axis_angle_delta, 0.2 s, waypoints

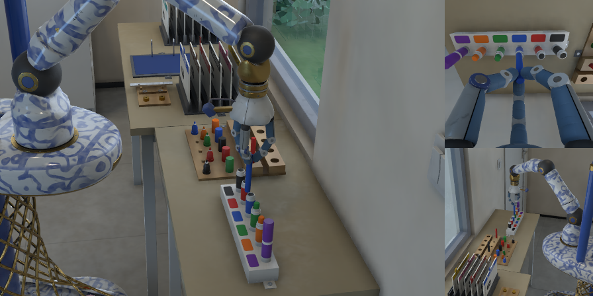R 578 -81 184, 0 0 -100, 14 99 0, 7, tips 0 -9 146, 10 6 146, -11 6 146. Base. Camera 758 -1243 867, -18 85 -49, 98 22 3

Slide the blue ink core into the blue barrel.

position: 0.5 0.3 -0.4; rotation: -0.34 0.46 0.82 0.6; gripper: 0.0; thumb: 0.0 1.2 -0.7; index: -1.6 -0.7 -0.9; middle: 1.7 -0.8 -1.0
base: 0.0 0.0 0.0
